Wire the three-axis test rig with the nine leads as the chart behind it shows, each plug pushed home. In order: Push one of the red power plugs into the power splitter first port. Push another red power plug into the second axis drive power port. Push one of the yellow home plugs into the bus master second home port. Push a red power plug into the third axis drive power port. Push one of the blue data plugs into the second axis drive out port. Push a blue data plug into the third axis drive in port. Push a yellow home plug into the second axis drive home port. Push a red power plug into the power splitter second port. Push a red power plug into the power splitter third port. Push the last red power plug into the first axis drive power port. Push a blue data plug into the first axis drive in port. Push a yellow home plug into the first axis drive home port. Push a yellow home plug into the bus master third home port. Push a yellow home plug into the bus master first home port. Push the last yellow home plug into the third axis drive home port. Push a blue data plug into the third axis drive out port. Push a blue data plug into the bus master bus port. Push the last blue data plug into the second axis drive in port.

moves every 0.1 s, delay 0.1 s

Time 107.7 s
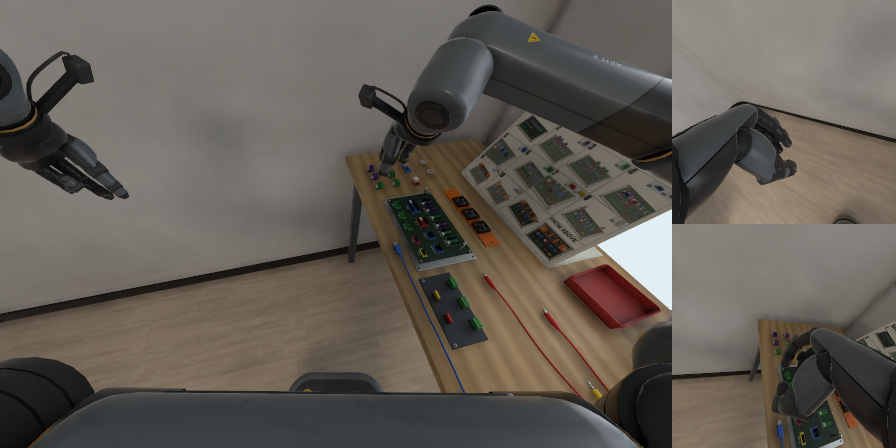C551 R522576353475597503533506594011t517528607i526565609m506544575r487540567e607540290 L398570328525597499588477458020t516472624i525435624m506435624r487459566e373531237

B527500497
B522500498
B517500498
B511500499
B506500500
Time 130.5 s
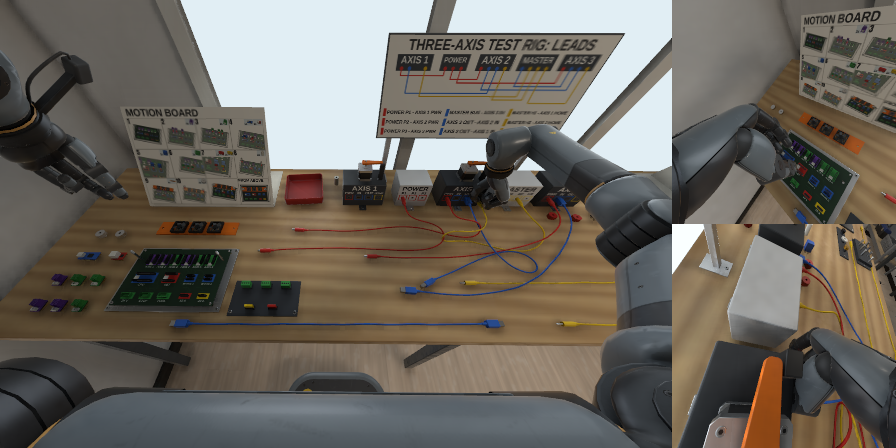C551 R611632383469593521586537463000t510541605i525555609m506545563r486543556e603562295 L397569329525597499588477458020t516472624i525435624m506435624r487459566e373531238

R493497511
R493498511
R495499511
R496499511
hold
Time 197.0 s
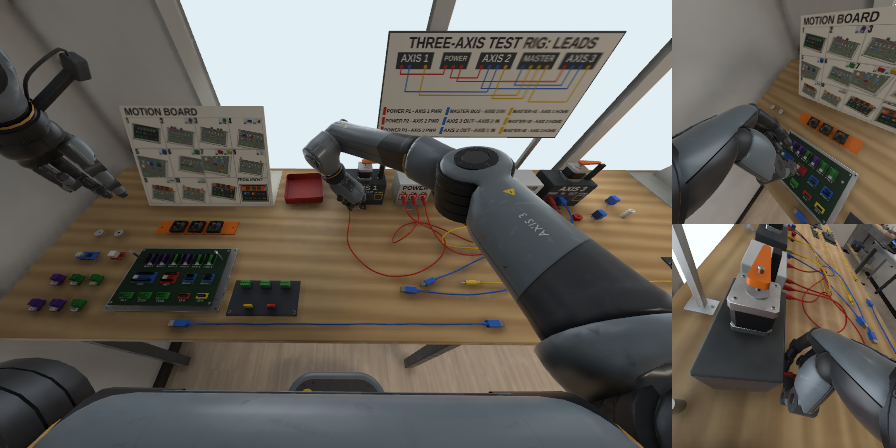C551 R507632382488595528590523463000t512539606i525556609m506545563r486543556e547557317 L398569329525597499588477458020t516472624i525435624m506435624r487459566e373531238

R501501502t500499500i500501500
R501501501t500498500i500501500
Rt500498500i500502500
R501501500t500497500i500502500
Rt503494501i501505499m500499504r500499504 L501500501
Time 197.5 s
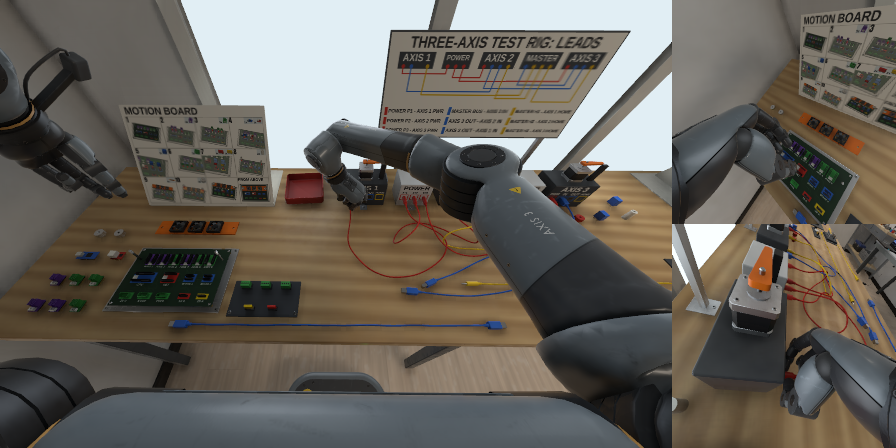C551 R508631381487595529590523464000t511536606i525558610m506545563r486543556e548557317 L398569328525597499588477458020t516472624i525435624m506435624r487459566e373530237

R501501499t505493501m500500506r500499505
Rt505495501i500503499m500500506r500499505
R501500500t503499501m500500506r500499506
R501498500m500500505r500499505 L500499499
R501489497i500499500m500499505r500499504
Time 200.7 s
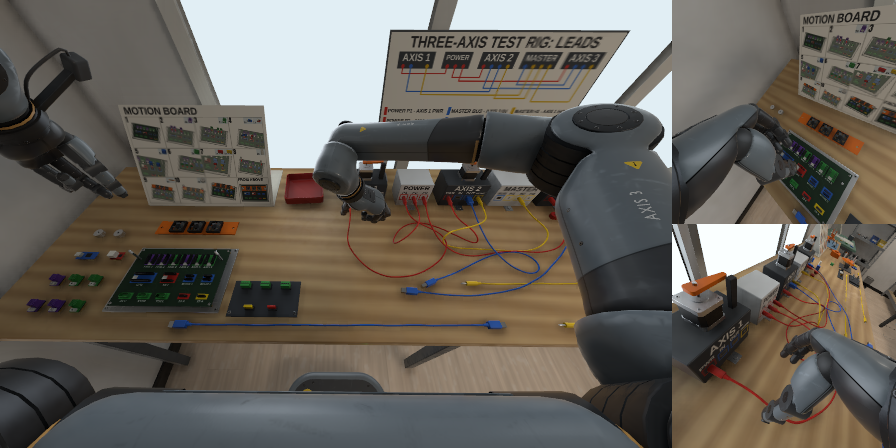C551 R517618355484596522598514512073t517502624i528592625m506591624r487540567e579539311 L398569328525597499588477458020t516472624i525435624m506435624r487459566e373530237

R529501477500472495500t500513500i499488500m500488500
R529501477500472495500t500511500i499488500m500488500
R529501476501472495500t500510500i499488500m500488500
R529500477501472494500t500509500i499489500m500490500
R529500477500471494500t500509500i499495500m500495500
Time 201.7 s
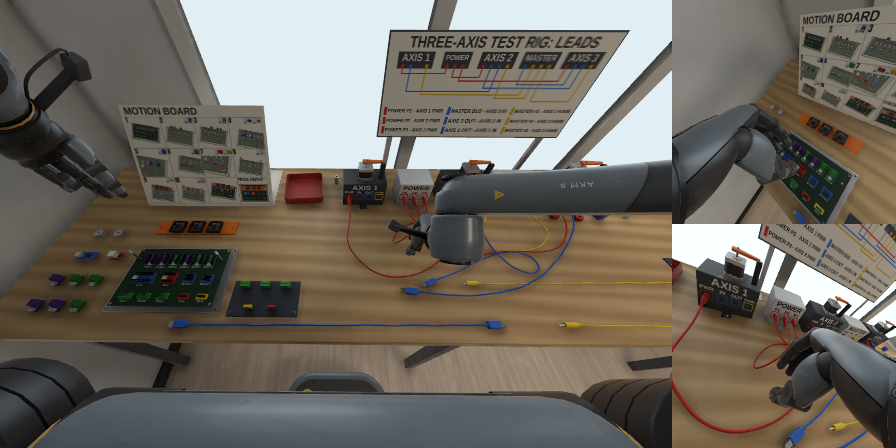C551 R548619330488599508538497593025t517526623i525567624m506567624r487540566e617528268 L398569328525597499588477458020t516472624i525435624m506435624r487459566e373530237

R528501476500472495500r500500501
R528502477500472495500m500501500
R524501481500476496500
R520500485500481497500
R514500491500487498500
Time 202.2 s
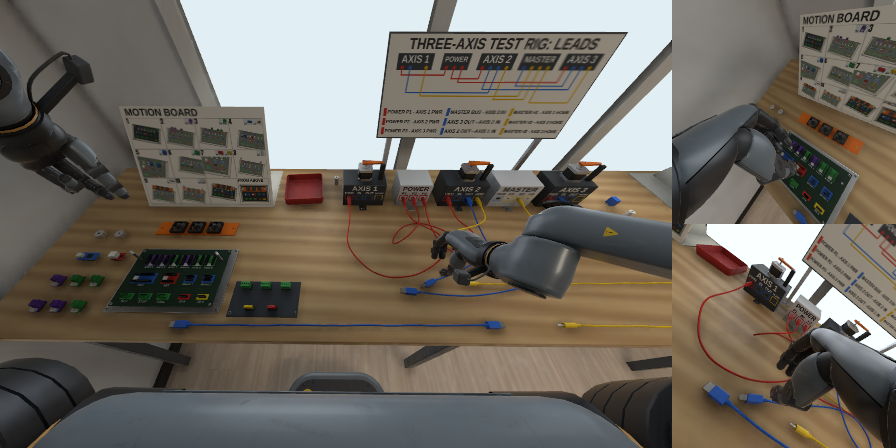C551 R562620318494600505490495599026t517526624i525568625m506568624r487540567e620530234 L398570329525597499588477458020t516472624i525435624m506435624r487459566e373530237

R508500496501493499500
R504501498500497499500
hold
hold
hold
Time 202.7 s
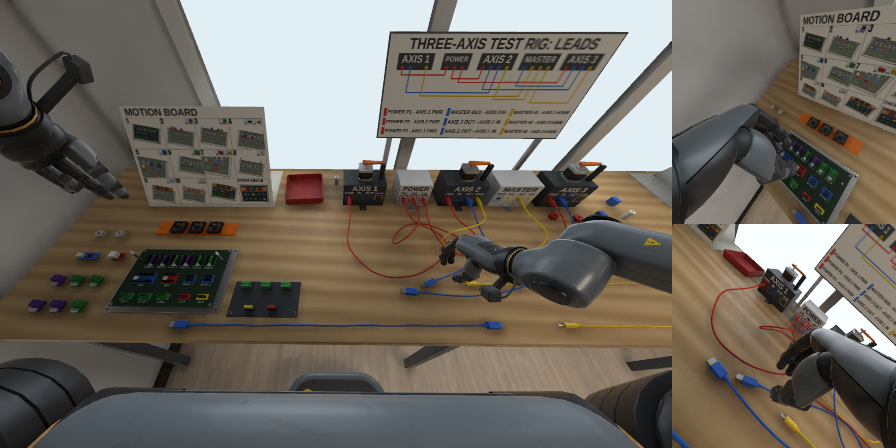C551 R566620316496600505480495598026t517526624i525568625m506568624r487540567e620529229 L398570328525597499588477458020t516472624i525435624m506435624r487459566e373530237

hold
R496507500500497500500t500503500i500498500m500499500r500500499
R491515499500495500500t501510498i500495499m500496499r500500498
R489521498500494500500t500503500i500498500m500499500r500500499
R488523499500493500500t500510498i500495499m500495499r500500498
R489525499500494500500t499496501i500501501m500500501r500500501
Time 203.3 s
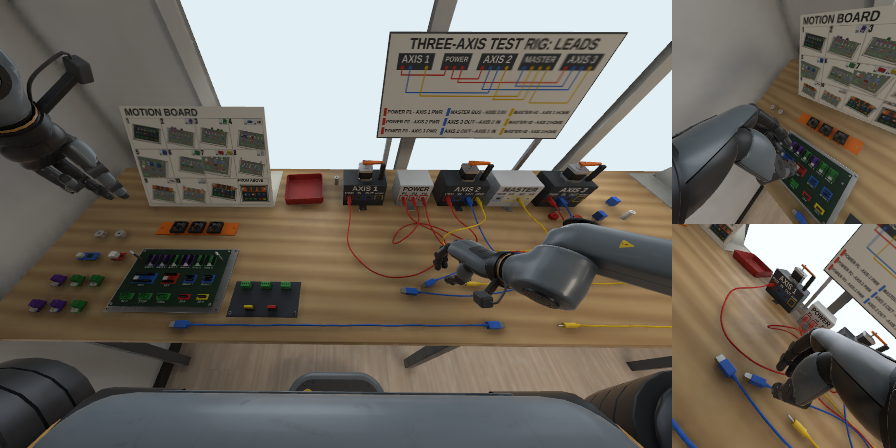C551 R562627315496600504473495596018t517531623i525565624m506566624r487540566e621530239 L398570328525597499588477458020t516472624i525435624m506435624r487459566e373530237

R492525498500496500500i500501500
R495518498
R498509499
hold
hold
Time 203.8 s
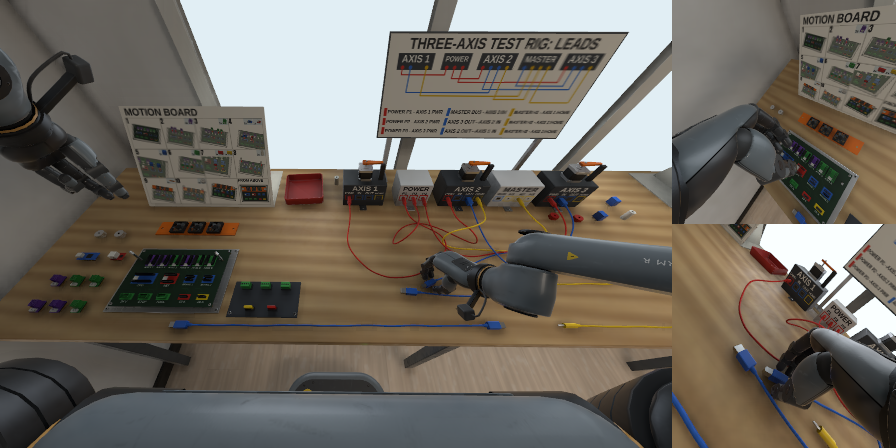C551 R559636315495600504468495595021t517528624i525565624m506565625r487540567e622531249 L398570328525597499588477458020t516472624i525435624m506435624r487459566e373530237

R500501500
hold
hold
R501500502t500504500i500498500m500497500
R501500503t500506500i500496500m500494500
Ri500496500
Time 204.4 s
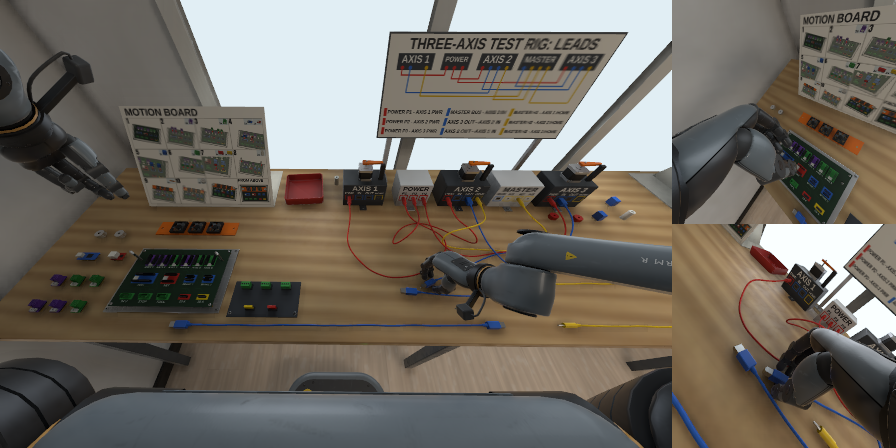C551 R559636315495600504468495595019t517529624i525565624m506564625r487540567e622531249 L398570328525597499588477458020t516472624i525435624m506435624r487459566e373530237

R501501501t500506500i500496500m500494500
R501502501t500506500i500495500m500494500
Rt500501499m500499499
Ri500495500 L500500501
R501503501t501509498i500498499m500495498
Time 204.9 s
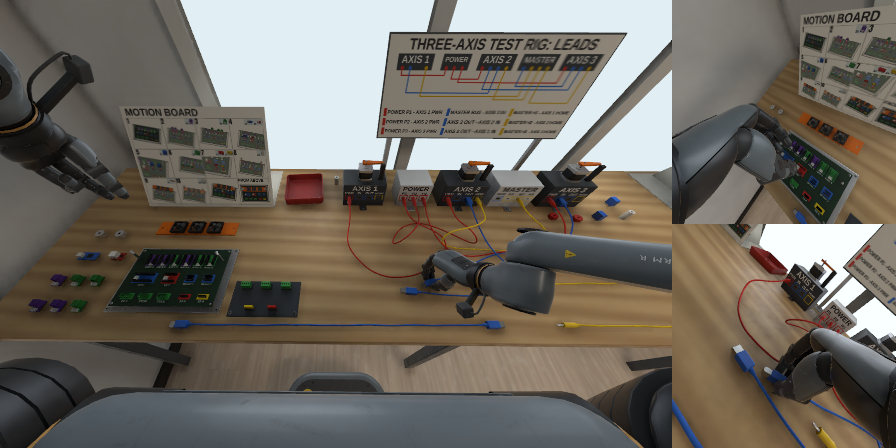C551 R559636316495600504468495595011t516532624i525559625m506559625r487540567e622531250 L398570329525597499588477458020t516472624i525435624m506435624r487459566e373531237

Rt502520495i500494498m500490497r500500498
Rt503529490i499491496m500486495r500500497
Rt504531487i499489495m500486493
Rt504529488i499488495m500485493r500500497
R501502501t504530487i499487495m500485492r500500497
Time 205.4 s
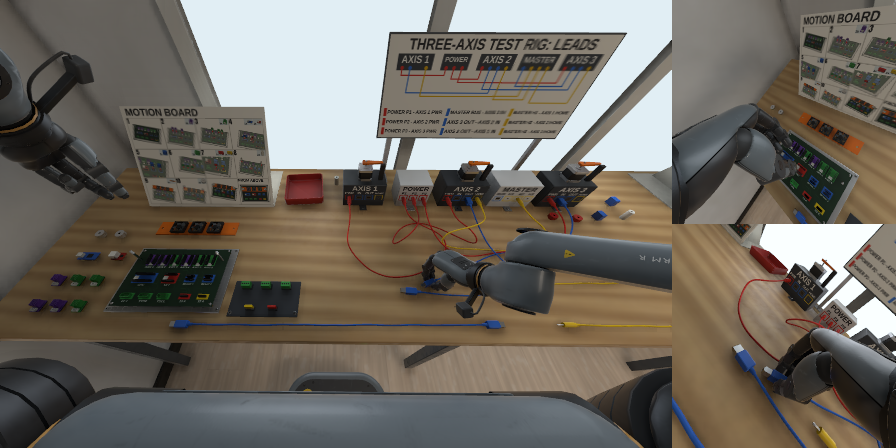C551 R559636316495600504468495595007t516535624i524558624m506558625r487540564e622531250 L398570329525597499588477458020t516472624i525435624m506435624r487459566e373530237

R501499501t504530487m500484492
R501495501r500500497
R500486501
R499477501501501500500
R498467505500506500500t504530487r500501497
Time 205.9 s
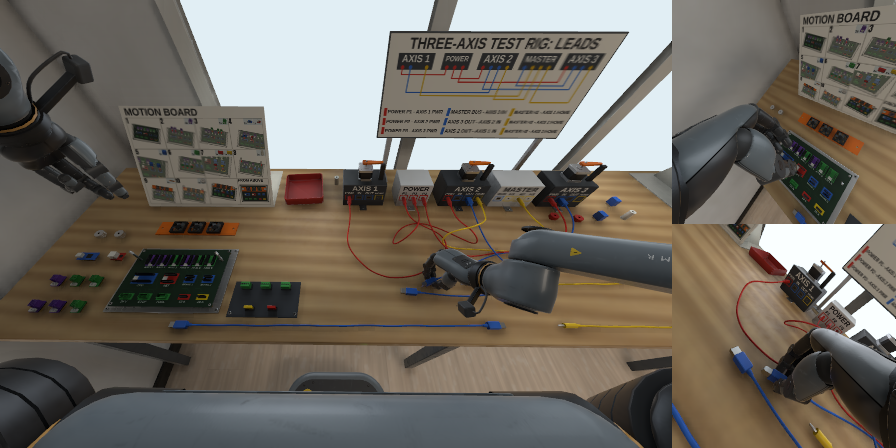C551 R559632316495600504468495595007t516535624i525558624m506558625r487540560e622530244 L398570328525597499588477458020t516472624i525435624m506435624r487459566e373530237

R495463510500512500500
R492472517500520500500
R490484523500526500500
R490490526500528500500i499486494r500501499e493494555
R490492527500529499500
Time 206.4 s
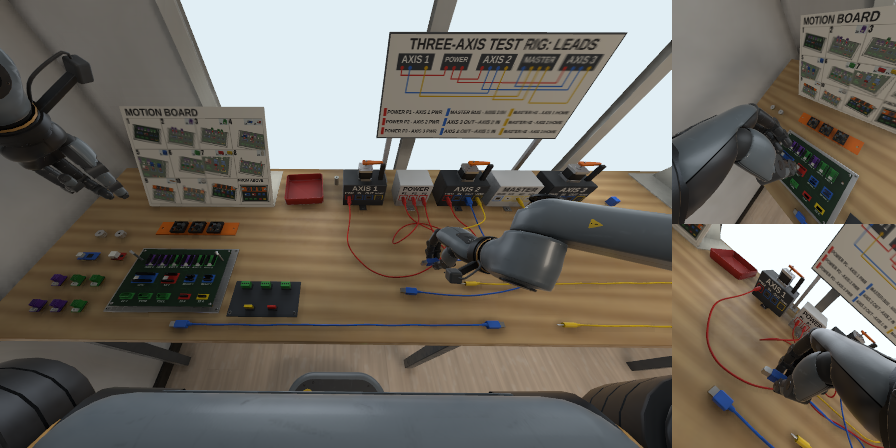C551 R555619324496600505500495600007t516535624i525558624m506558625r487541557e620528254 L398570329525597499588477458020t516472624i525435624m506435624r487459566e373530237

R490493526501529499500
R488494524501529499500
R486496522500529499500
R482498521500529499500
R477502519500529499500
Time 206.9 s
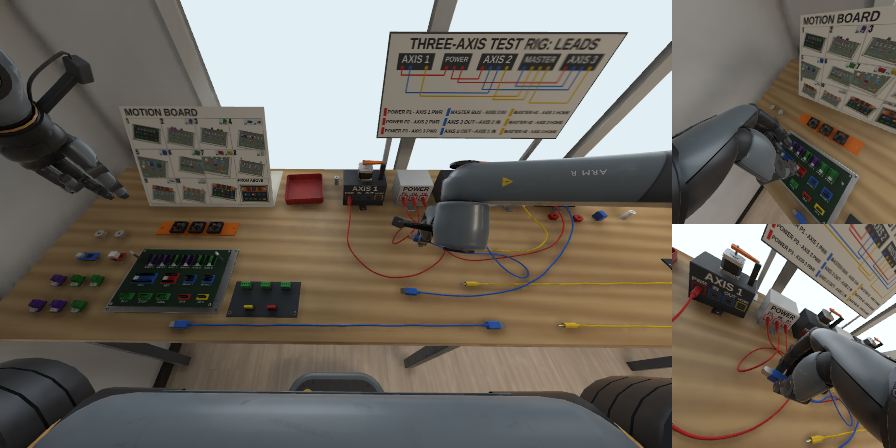C551 R549615337500600506552495585007t516535624i524558624m506558625r486542556e607527285 L398570329525597499588477458020t516472624i525435624m506435624r487459566e373530237

R472505516500528499500e455509552
R469507514500528499500
R468507513501528499500
R468508512501528500500
R469507513501528500500
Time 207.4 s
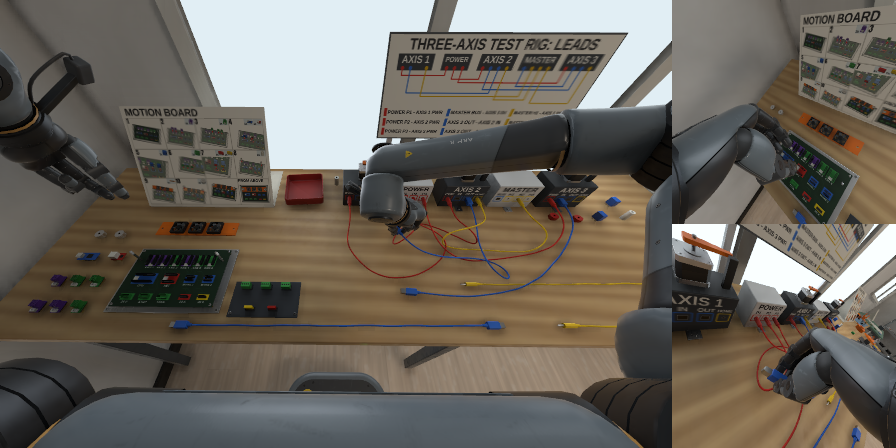C551 R534618345504600506588494547007t516535624i524558624m506558625r486542556e583535308 L398570329525597499588477458020t516472624i525435624m506435624r487459566e373530237

R469508513500528500500e453516521
R469507513500527500500e450506516
R474506511500523500500e457501510
R479504509501519500500e465501506
R487502506501513500500r500501500e477501503
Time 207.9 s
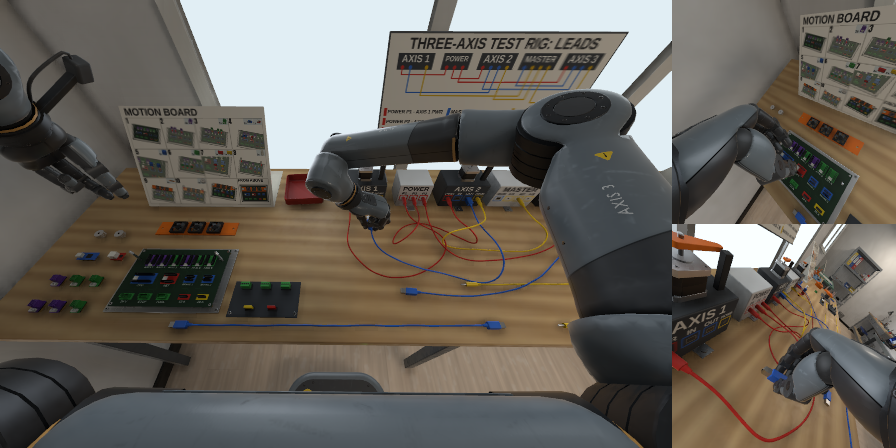C551 R519622351506600503600494501007t516535624i524558624m506558625r486542556e560539316 L398570328525597499588477458020t516472624i525435624m506435624r487459566e373530237

R493501503500507501500e485500502
R498501502500503501500
R499500501
hold
hold
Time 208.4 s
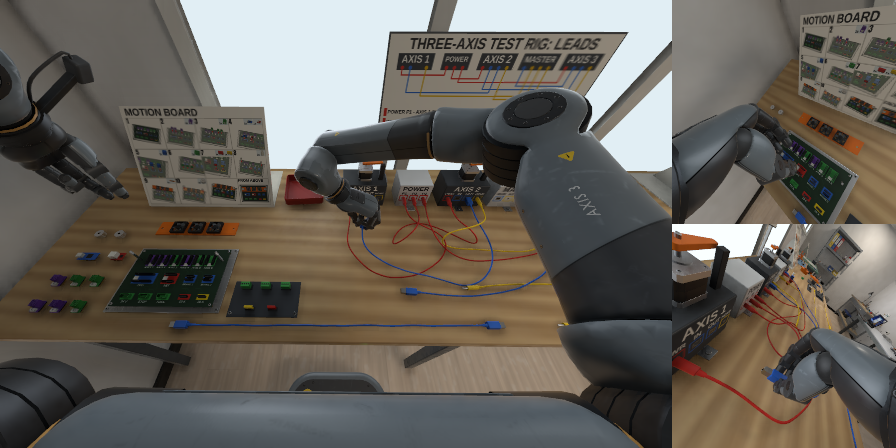C551 R515623352506600503599494491007t516535624i524558624m506558625r486543556e556539316 L398570329525597499588477458020t516472624i525435624m506435624r487459566e373530237

hold
hold
hold
R501503512505495500500
R501507526510490500500
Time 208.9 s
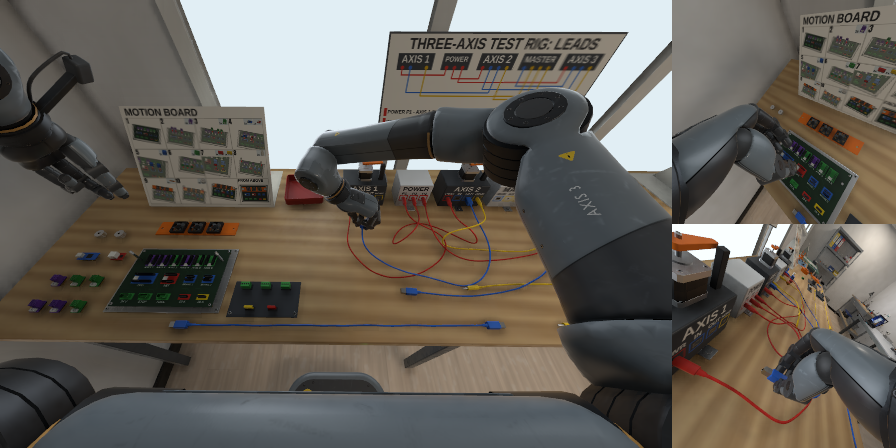C551 R515623354506600506600494493007t516535624i524558624m506558625r486543556e556539316 L398570329525597499588477458020t516472624i525435624m506435624r487459566e373530237

R501509535508492500500
R500510538
R500508536501500500500
R500505530
R500502521
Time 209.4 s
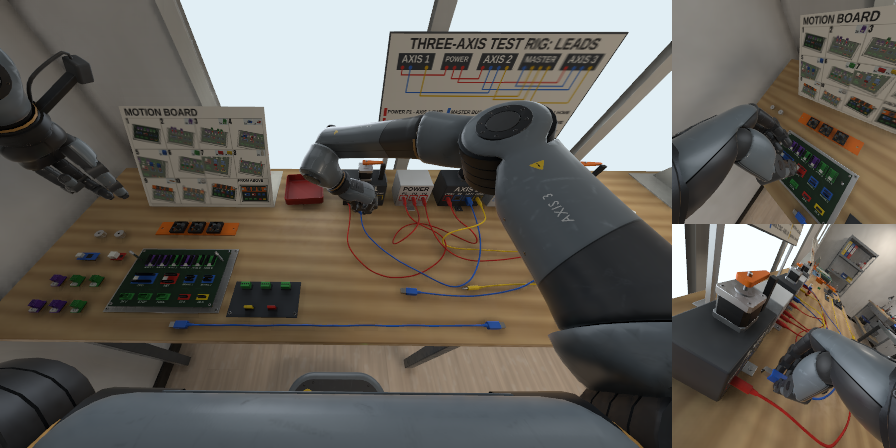C551 R516627373506599513600494499007t516535624i524558624m506558625r486543556e549544317 L398570328525597499588477458020t516472624i525435624m506435624r487459566e373530237

R501500513
R501500508
R500501506
R500503505
R500503506
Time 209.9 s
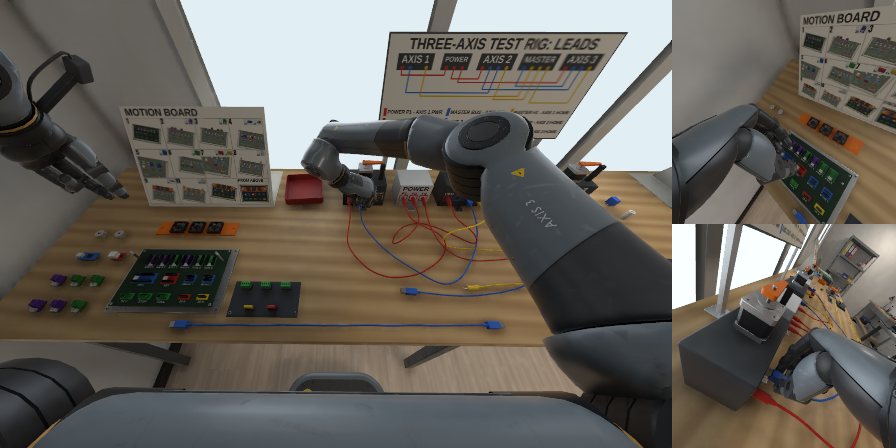C551 R516628377506599513600494500007t515535624i524558624m506558625r486543556e546547317 L398570329525597499588477458020t516472624i525435624m506435624r487459566e373530237

R500502507
R501501508
R501500508
hold
Rt508530488i499487495m500482491
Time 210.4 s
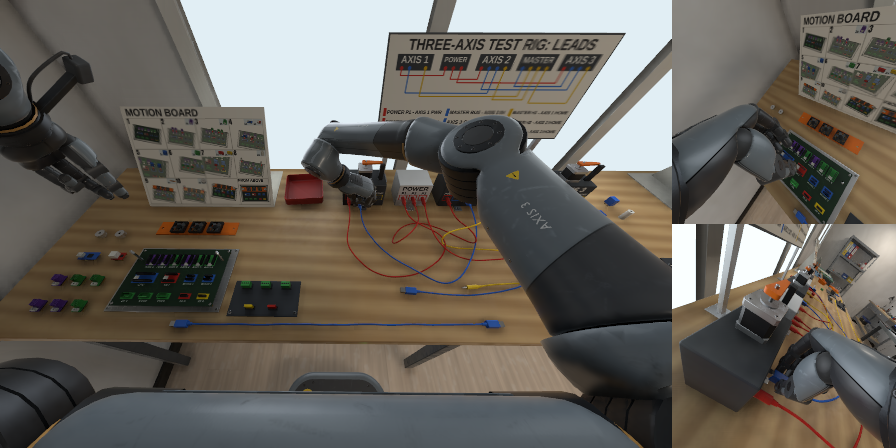C551 R516628378506599512600494500007t514535624i524557624m506559626r486543556e545547318 L398570329525597499588477458020t516472624i525435624m506435624r487459566e373530238

hold
R500500506
R501498502
R502497498
R502498498
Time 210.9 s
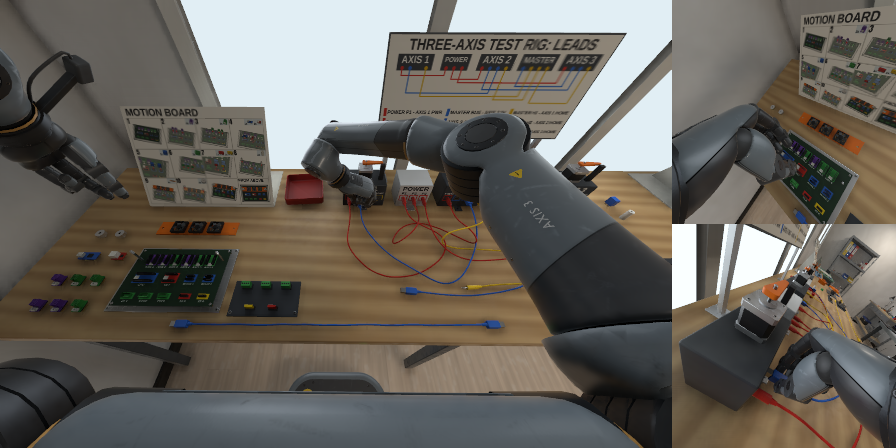C551 R516628377506599513600494500007t516535624i524558624m506558626r486543556e547546317 L398570329525597499588477458020t516472624i525435624m506435624r487459566e373530237

hold
R501499501
R500500503
R500502505
R500504506
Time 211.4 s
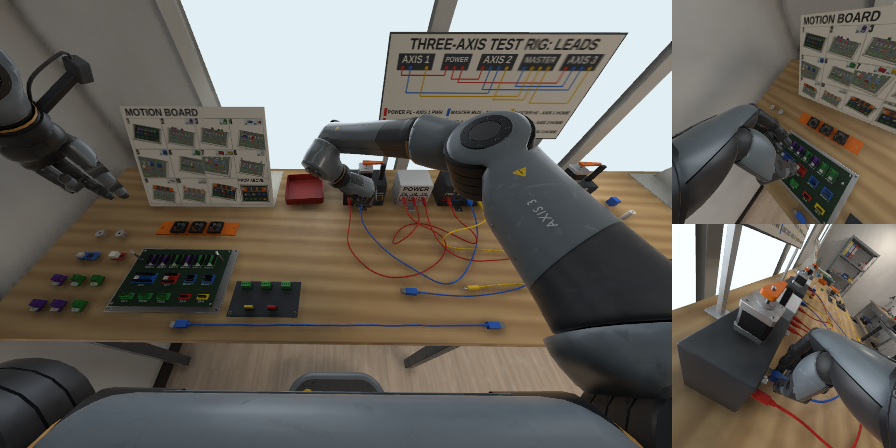C551 R516628378506599513600494500007t516535624i524558624m506558626r486543556e547546317 L398570329525597499588477458020t516472624i525435624m506435624r487459566e373530237

R501503507
R501501508
R501500508
hold
hold
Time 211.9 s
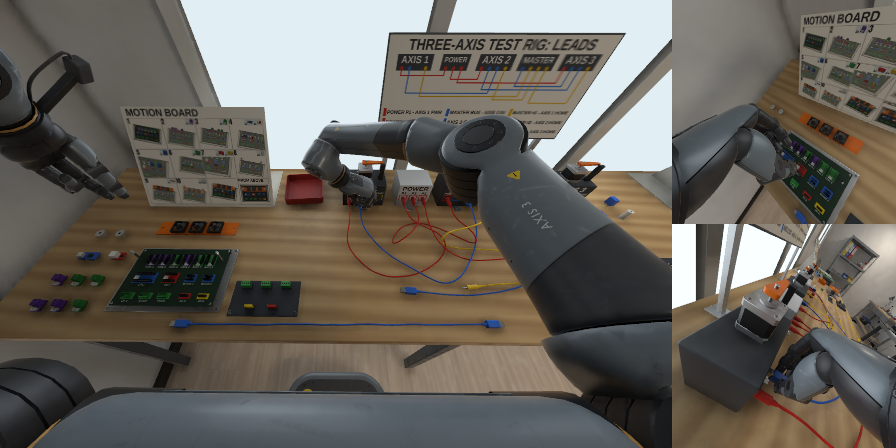C551 R516628378506599512600494500007t515535624i524558624m506558626r486543556e546547318 L398570329525597499588477458020t516472624i525435624m506435624r487459566e373531238

hold
hold
R501500506
R501500505
R501501505t508530487
R500500504
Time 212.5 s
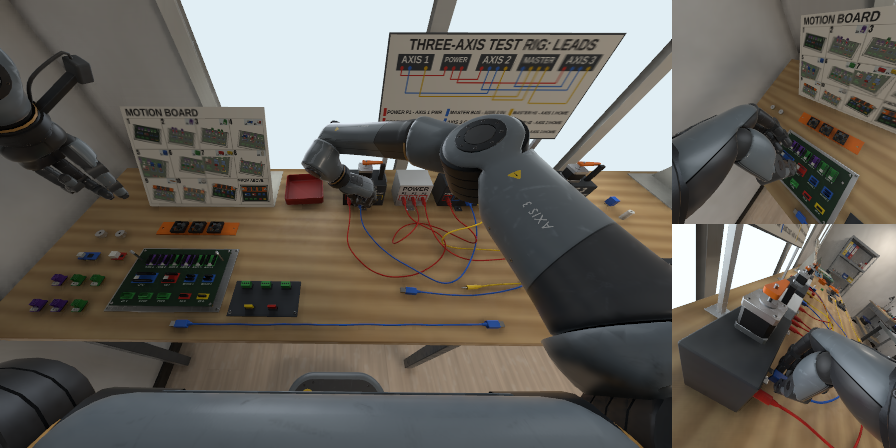C551 R516628378506599513600494500007t515535624i524558624m506558626r486543556e546547318 L398570329525597499588477458020t516472624i525435624m506435624r487459566e373530238

R501499503
R501499503
R502500502
R503500502
R503501502
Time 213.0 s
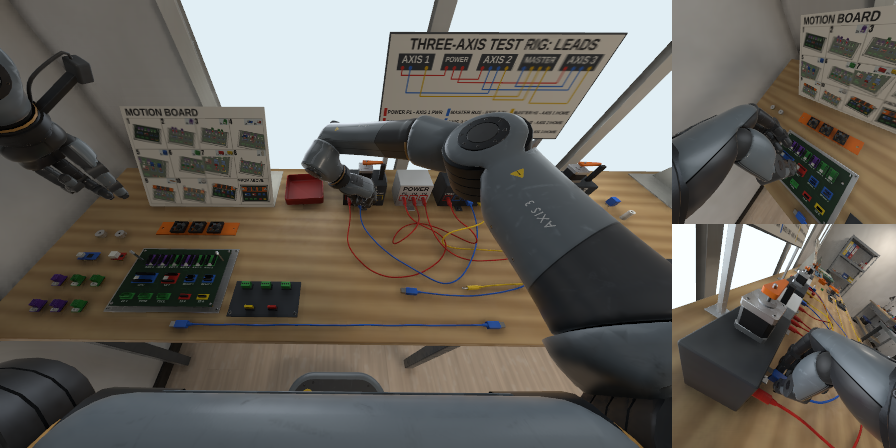C551 R516628377506599513600494500007t517535624i524558624m506558626r486543556e547546317 L398570329525597499588477458020t516472624i525435624m506435624r487459566e373530237

R503502501
R502502500
hold
R499500499
R498500500
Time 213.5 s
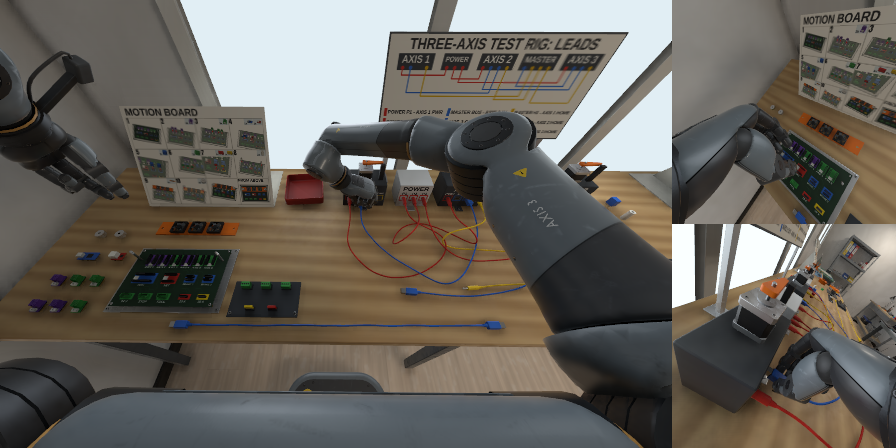C551 R517629377506599513600494500007t518535624i525558624m506557626r486543556e547546317 L398570329525597499588477458020t516472624i525435624m506435624r487459566e373530237

R498501501
R499501502
R500500502t503530487i499485494m500485492
R500499502
hold
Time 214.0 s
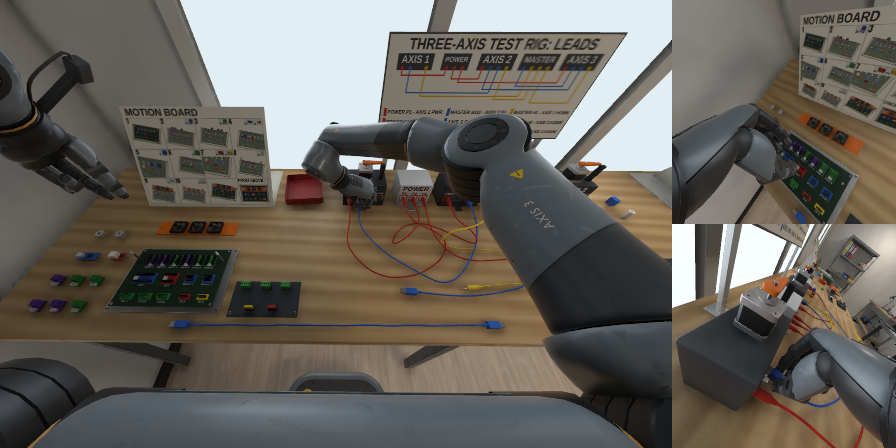C551 R516629377506599513600494500007t518535624i525559625m506557625r486543556e547547317 L398570329525597499588477458020t516472624i525435624m506435624r487459566e373530237

hold
R499499501
R498498501
R498498500
R499498499
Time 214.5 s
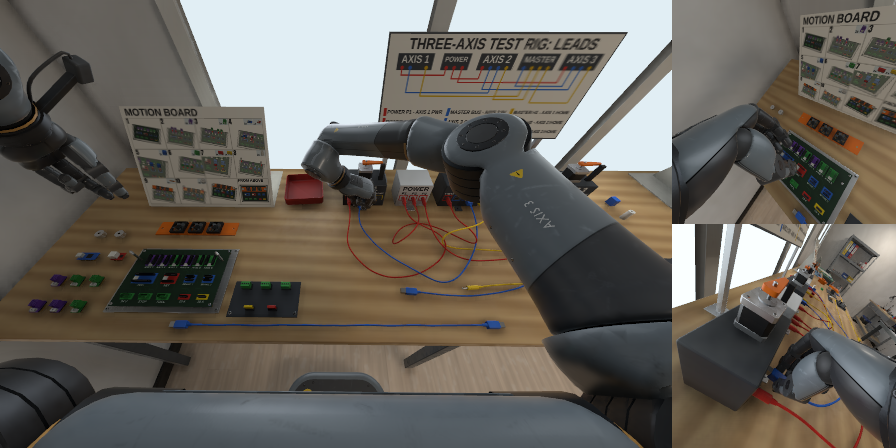C551 R516628377506599513600494500007t518535624i525559625m506557625r486543556e546547317 L398570329525597499588477458020t516472624i525435624m506435624r487459566e373530237

R500498500
R501499502
hold
R500500502
R501501503
